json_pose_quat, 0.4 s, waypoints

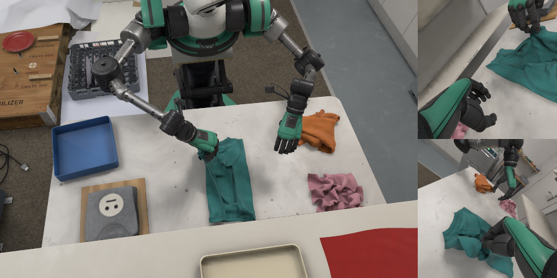R 607 -86 129, 1 0 -100, 12 99 0, 0, tips 16 48 124, 24 54 127, 3 52 127, -12 47 121, -28 49 109. L 617 182 121, 0 1 -100, -88 47 0, 36, tips 15 -22 124, 21 -72 126, 4 -72 126, -13 -72 122, -28 -74 110. Base. Camera 1155 -194 1093, -52 11 -85, 18 98 2
{"right": {"position": [0.607, -0.086, 0.129], "rotation": [0.003, 0.061, 0.998, -0.001], "gripper": 0.000, "thumb": [0.016, 0.048, 0.124], "index": [0.024, 0.054, 0.127], "middle": [0.003, 0.052, 0.127], "ring": [-0.012, 0.047, 0.121], "little": [-0.028, 0.049, 0.109]}, "left": {"position": [0.617, 0.182, 0.121], "rotation": [0.003, -0.512, 0.859, 0.002], "gripper": 0.036, "thumb": [0.015, -0.022, 0.124], "index": [0.021, -0.072, 0.126], "middle": [0.004, -0.072, 0.126], "ring": [-0.013, -0.072, 0.122], "little": [-0.028, -0.074, 0.110]}, "base": [0.000, 0.000, 0.000]}

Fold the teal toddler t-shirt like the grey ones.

{"right": {"position": [0.616, -0.092, 0.129], "rotation": [0.003, 0.062, 0.998, -0.001], "thumb": [0.019, 0.080, 0.107], "index": [0.020, 0.033, 0.117], "middle": [0.005, 0.040, 0.121], "ring": [-0.013, 0.047, 0.121], "little": [-0.028, 0.050, 0.109]}, "left": {"thumb": [0.015, -0.021, 0.124], "index": [0.021, -0.073, 0.125], "middle": [0.004, -0.072, 0.125], "ring": [-0.013, -0.071, 0.122], "little": [-0.028, -0.075, 0.110]}}
